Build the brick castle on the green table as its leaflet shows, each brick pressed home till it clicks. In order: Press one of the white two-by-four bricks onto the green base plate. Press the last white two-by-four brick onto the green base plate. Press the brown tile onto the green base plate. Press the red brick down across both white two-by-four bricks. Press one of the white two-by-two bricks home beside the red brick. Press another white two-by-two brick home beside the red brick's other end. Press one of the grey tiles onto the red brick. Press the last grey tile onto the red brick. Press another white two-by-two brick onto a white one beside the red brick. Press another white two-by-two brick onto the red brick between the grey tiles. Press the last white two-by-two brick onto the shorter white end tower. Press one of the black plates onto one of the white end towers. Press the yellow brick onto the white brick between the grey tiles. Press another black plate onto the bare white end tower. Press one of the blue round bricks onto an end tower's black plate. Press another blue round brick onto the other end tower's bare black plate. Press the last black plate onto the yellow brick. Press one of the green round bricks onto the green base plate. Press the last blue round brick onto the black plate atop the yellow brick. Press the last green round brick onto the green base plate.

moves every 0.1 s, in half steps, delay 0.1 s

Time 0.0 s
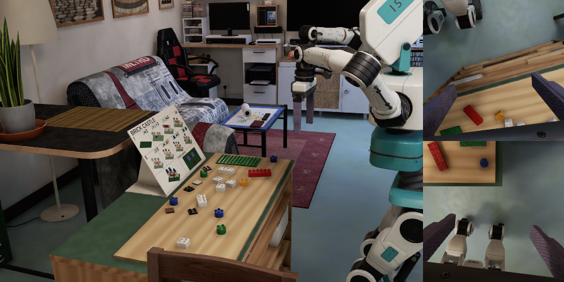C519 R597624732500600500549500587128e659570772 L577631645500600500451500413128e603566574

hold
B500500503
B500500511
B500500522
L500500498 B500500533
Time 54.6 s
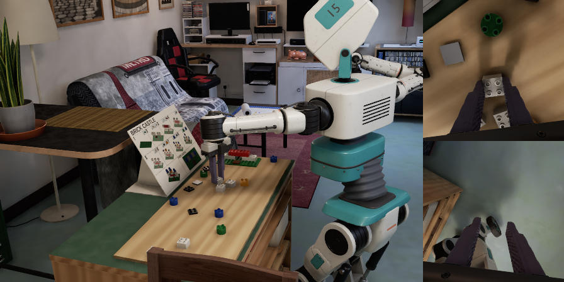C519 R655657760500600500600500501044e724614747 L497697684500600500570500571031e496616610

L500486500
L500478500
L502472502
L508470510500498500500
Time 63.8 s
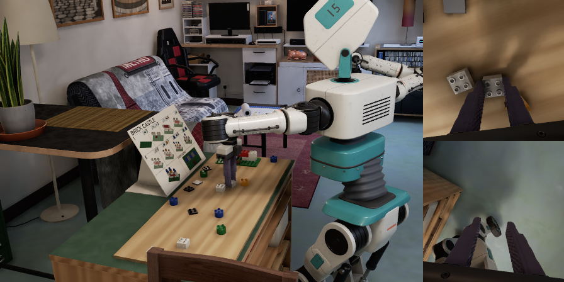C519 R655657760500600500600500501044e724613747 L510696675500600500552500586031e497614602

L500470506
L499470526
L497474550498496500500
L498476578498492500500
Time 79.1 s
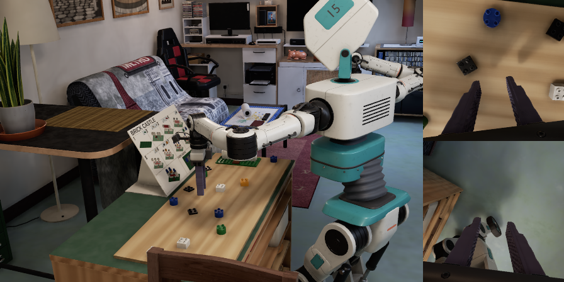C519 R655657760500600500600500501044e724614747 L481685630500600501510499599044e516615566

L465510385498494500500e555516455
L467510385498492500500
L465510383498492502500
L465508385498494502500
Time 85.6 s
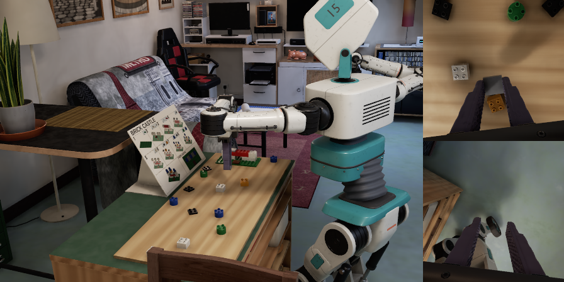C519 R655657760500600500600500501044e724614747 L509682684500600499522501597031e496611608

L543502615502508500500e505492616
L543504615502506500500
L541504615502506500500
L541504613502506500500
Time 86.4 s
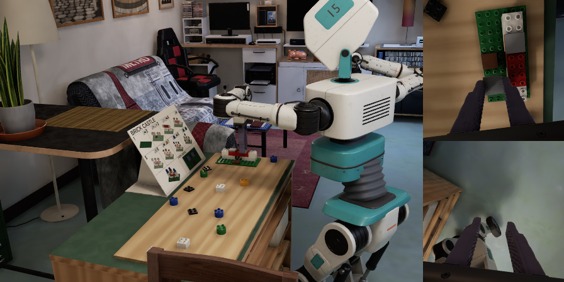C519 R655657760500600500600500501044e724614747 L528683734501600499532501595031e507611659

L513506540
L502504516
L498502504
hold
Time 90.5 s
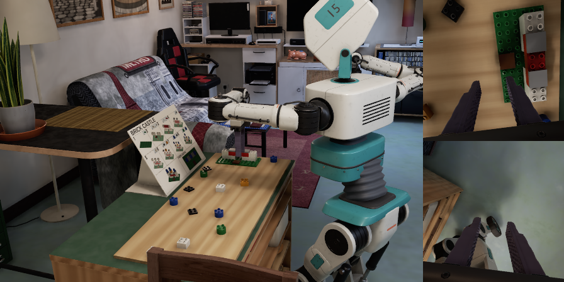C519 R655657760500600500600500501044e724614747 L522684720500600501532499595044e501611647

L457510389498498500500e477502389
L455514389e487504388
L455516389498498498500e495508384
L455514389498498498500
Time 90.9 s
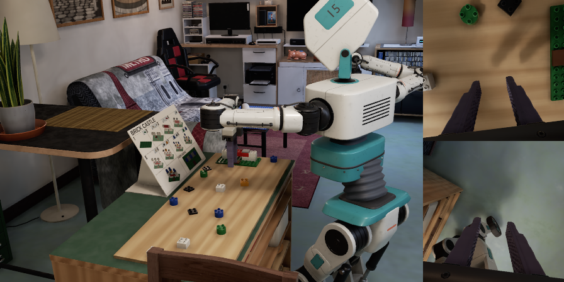C519 R655657760500600500600500501044e724614747 L512686696499600501531499595044e496611622

L457516391498498500500
L463516403
L468510421
L479508449
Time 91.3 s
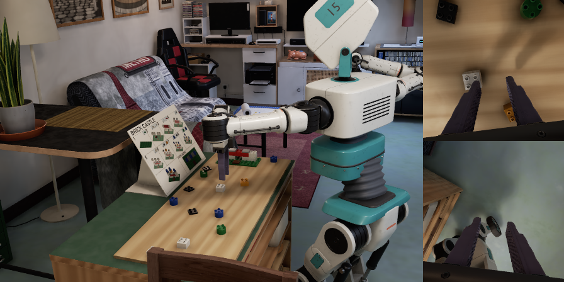C519 R655657760500600500600500501044e724613747 L503689672500600501530499595044e498613597

L489506474
L496504492498498500500
hold
L500500500
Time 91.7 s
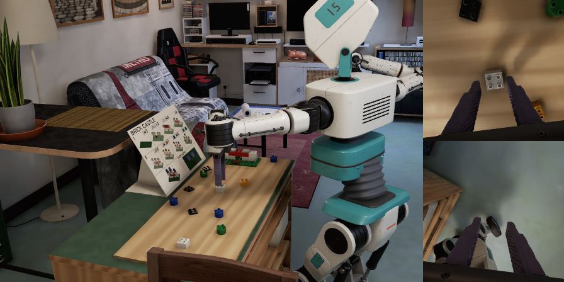C519 R655657760500600500600500501044e724613747 L500690665500600500529500596044e501614590

hold
hold
L500508502500502500500
L498518504
L498526504
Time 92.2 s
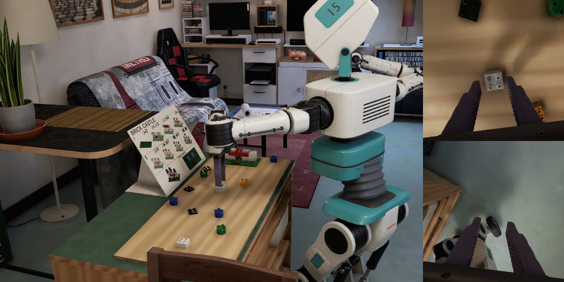C519 R655657760500600500600500501044e724613747 L500692665500600500530500595044e501614591

L500528502
L500522500
L500512500
hold
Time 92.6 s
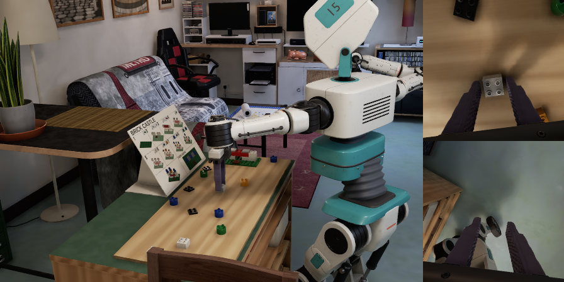C519 R655657760500600500600500501044e724613747 L500697666500600500530500595044e500615592

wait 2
L500500500500500500460
L500500500500500500460
L500500500500500500460
hold
L500500500500500500464
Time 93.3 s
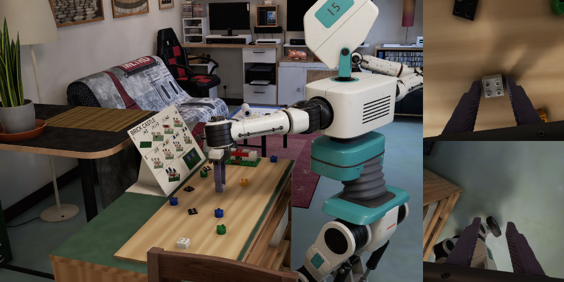C519 R655657760500600500600500501044e724613747 L500697666500600500530500595036e500615592

hold
L500496500
L500486500
L500476500
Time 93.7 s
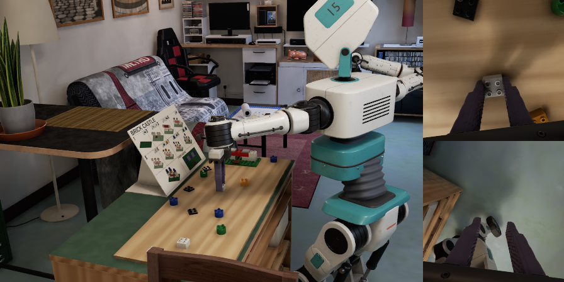C519 R655657760500600500600500501044e724613747 L500696666500600500530500595031e500615592

L500472502
L500472516
L503474538
L506476566
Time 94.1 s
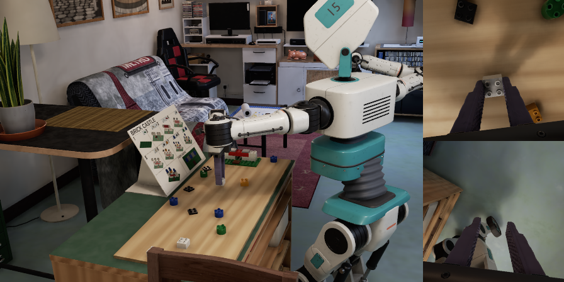C519 R655657760500600500600500501044e724613747 L500690668500600500530500595031e500614592

L509476596500502500500
L511480612
Re500500500 L513482618e491488618
L511484620502502502500
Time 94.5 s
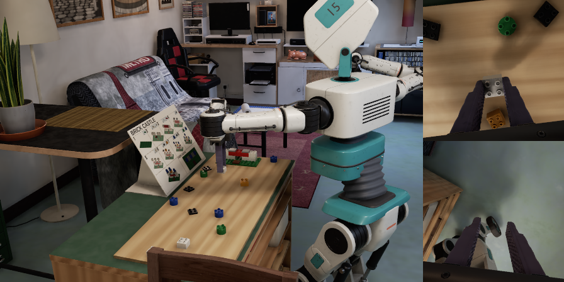C519 R655657760500600500600500501044e724613747 L502686689501600499531501595031e496613612

L511486620
L511490620
L511492622502502500500
L511494622
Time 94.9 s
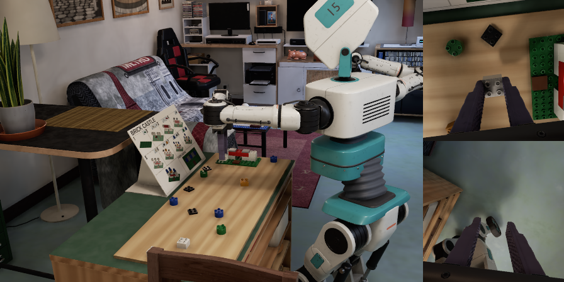C519 R655657760500600500600500501044e724613747 L505683716500600499532501595031e498612638

L511496620502502502500
L509498612
L507502600
L504504574
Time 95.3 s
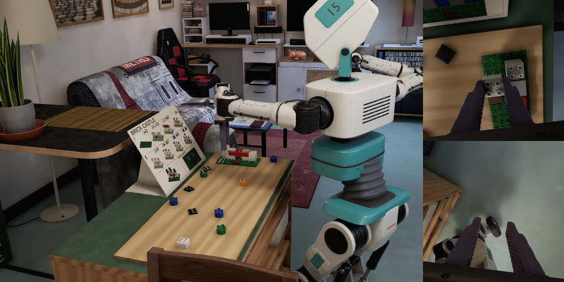C519 R655657760500600500600500501044e724613747 L508682741501600499533501594031e510612664

L501508542
L498508518
hold
hold
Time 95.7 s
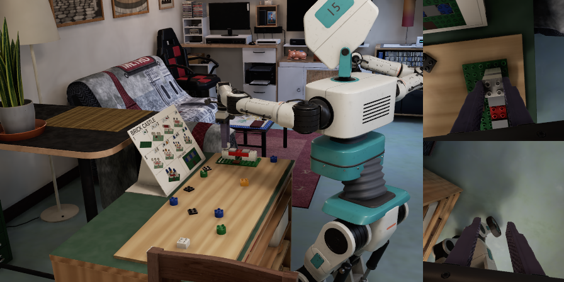C519 R655657760500600500600500501044e724613747 L508683750500600500533500594031e520613675

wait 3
L500502500500502500500
L500506500
L500508500
L502508500
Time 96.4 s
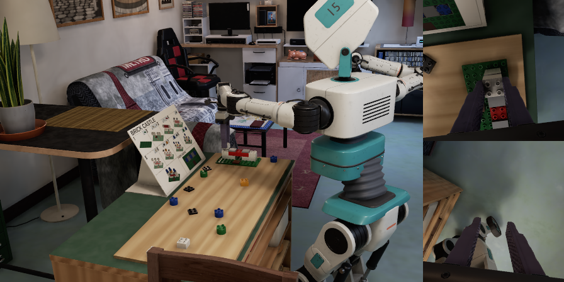C519 R655657760500600500600500501044e724613747 L508684749500600500534500594031e520614675

L502508500
L500510500
L498512500
L498516500
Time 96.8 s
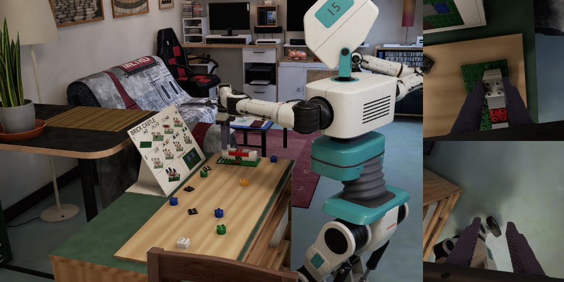C519 R655657760500600500600500501044e724613747 L508685749500600500534500594031e520614675

L498520500
L500520500
L500518500
hold
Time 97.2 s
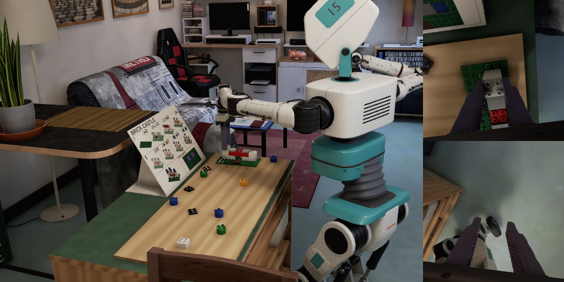C519 R655657760500600500600500501044e724613747 L508686749500600500534500594031e520615676

L498510500
L498504500
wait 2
L500502500500500500514
hold
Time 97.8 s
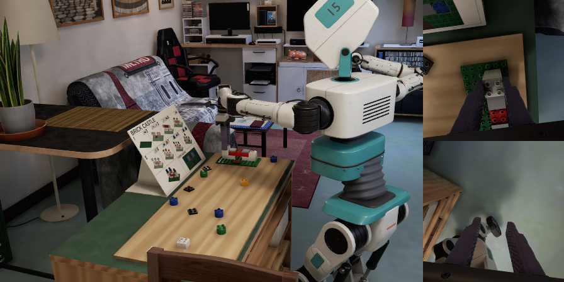C519 R655657760500600500600500501044e724613747 L508686750500600500534500594031e520615675

hold
hold
hold
hold
L500496500
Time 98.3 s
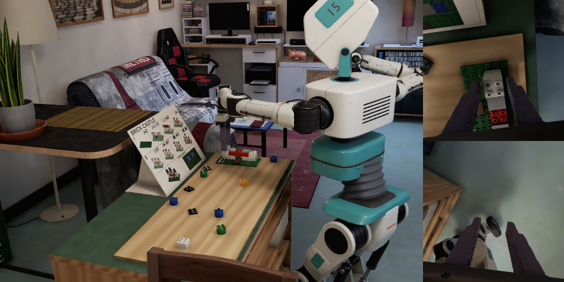C519 R655657760500600500600500501044e724613747 L508686749500600500534500594045e520615675

L500490500
L500482500
L498478498
L496478482
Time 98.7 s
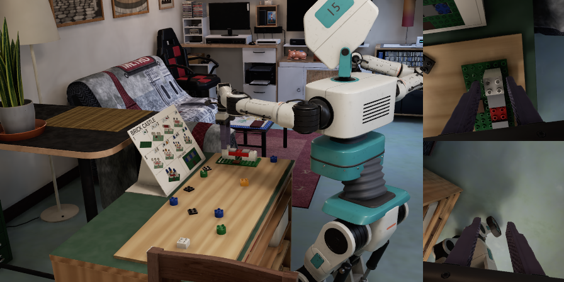C519 R655657760500600500600500501044e724613747 L508683749500600500534500594045e520614675

L491480458
L484484430
L477486403
L473490385
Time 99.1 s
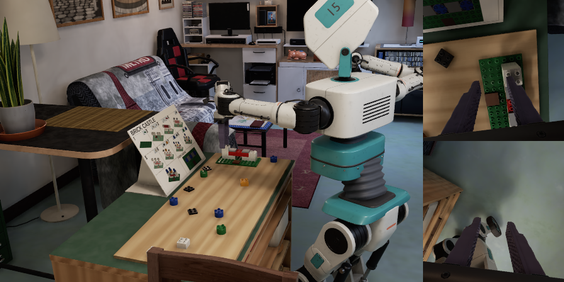C519 R655657760500600500600500501044e724613747 L506679738499600500534500594045e511611665

L473494377
L473498375
L473500375e469496379
L473502377e481494380
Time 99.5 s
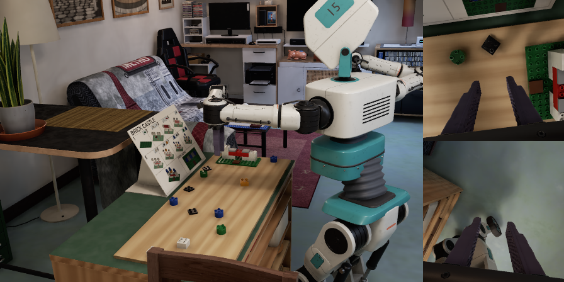C519 R655657760500600500600500501044e724613747 L500678711499600501534499594045e498610639

L473504377
L473506375
L473508375
L473512375
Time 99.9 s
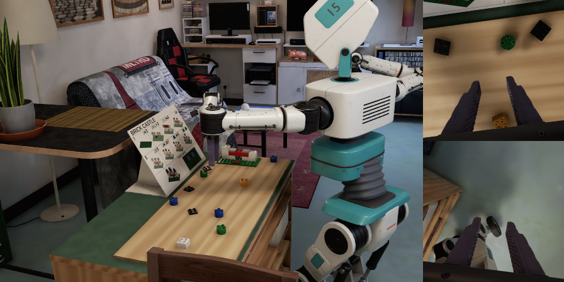C519 R655657760500600500600500501044e724613747 L494679684500600501534499594045e496610611

L471512375
L471512377
L473512377
L473514377
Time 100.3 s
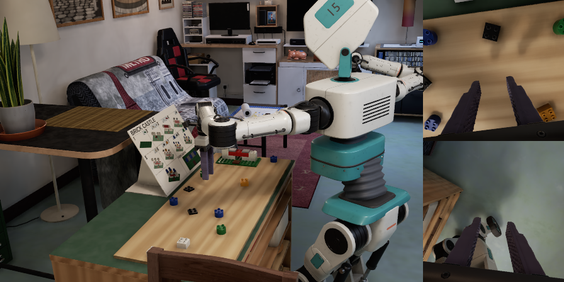C519 R655657760500600500600500501044e724613747 L487682656500600501534499594045e503613586

L473514377
L473514377
L473514379
Re500498500 L473514379498498500500e564508440
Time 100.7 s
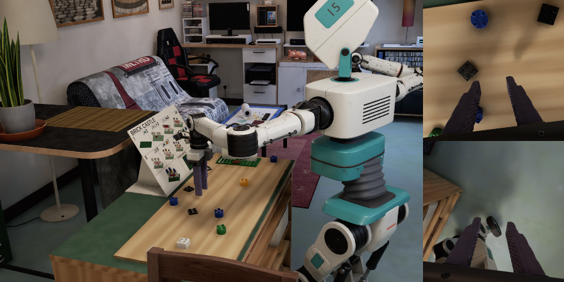C519 R655657760500600500600500501044e724613747 L482685629500600501534499594045e517614565

L473512377
L473514377
L473512377
L473510379e547504473
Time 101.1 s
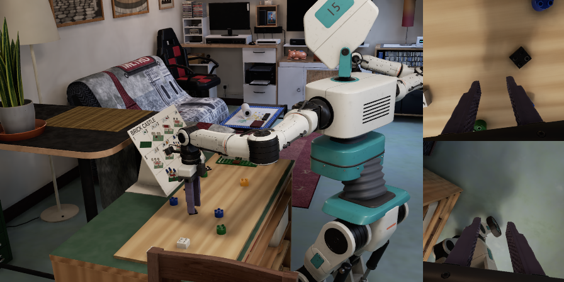C519 R655657760500600500600500501044e724613747 L476688602500600500533499594045e531614554

L473510379e539510479
L475510385
L477508399
L482506424
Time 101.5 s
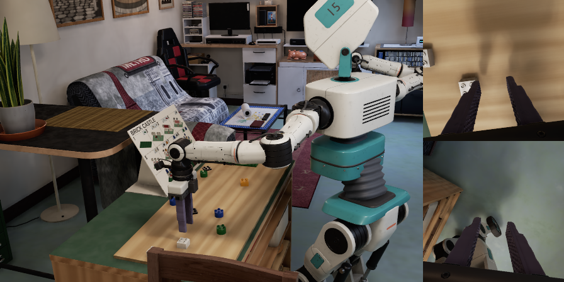C519 R655657760500600500600500501044e724613747 L470690576500600501533499594045e539615549

L491504454
L495502480
hold
hold
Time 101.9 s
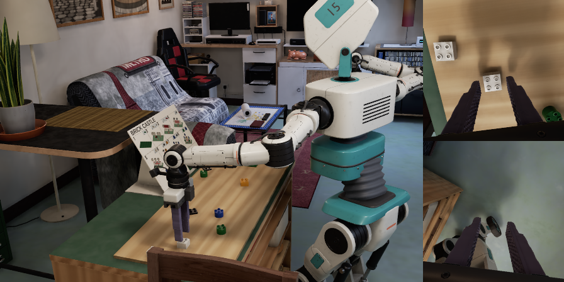C519 R655657760500600500600500501044e724613747 L468691567500600500533500594045e540615548

hold
hold
L502506498500502500500
L502512494
L502524496500502500500
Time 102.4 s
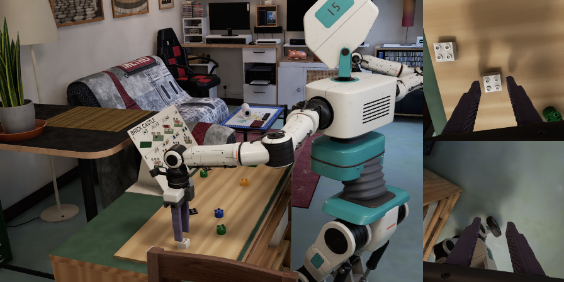C519 R655657760500600500600500501044e724613747 L468691567500600500534500594045e540615548

L502532498e496510502
L500526500
L498514500
hold
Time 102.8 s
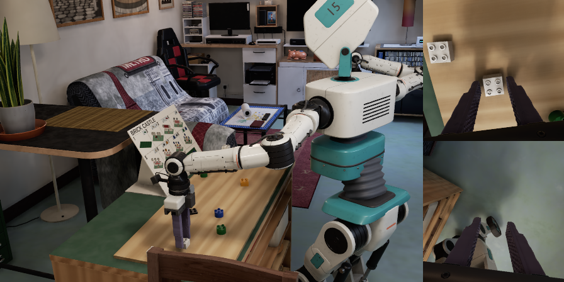C519 R655657760500600500600500501044e724613747 L468697566500600500535500594045e540616549

hold
hold
L502500500500500500460
L502500500500500500460
L500500500500500500460
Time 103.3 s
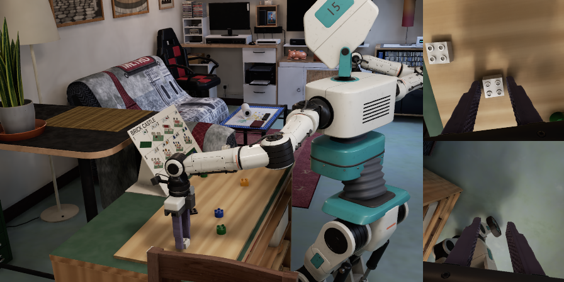C519 R655657760500600500600500501044e724613747 L468697566500600500535500594045e540616549

hold
L500500500500500500461
hold
L500494500
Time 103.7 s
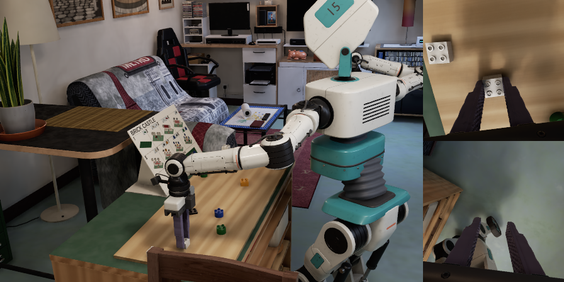C519 R655657760500600500600500501044e724613747 L468697566500600500535500594031e540616549

L500486500
L500478502
L500474502
L504472516
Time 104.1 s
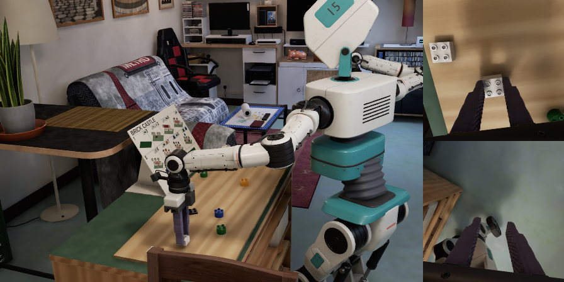C519 R655657760500600500600500501044e724613747 L468694567500600500535500594031e540615548

L513474540
L522476567e500500500
L531478595e494502502
L535480613e482500508
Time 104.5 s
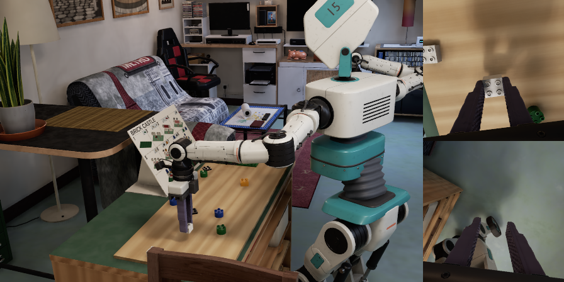C519 R655657760500600500600500501044e724613747 L472688578500600500534501594031e541615548

L537482619e470500515
L535484621e461500521
L537486621e453500527
L537488621e445498533
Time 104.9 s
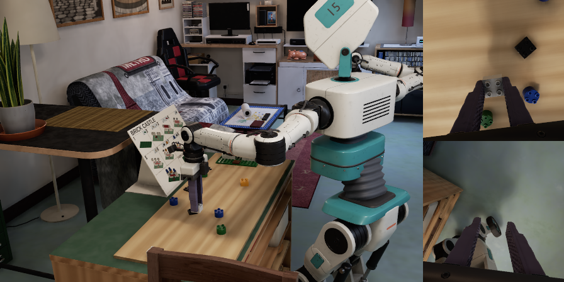C519 R655657760500600500600500501044e724613747 L480684604500600499535501594031e535614551

L537490621e439498544
L537490619
L537490619
L537494619
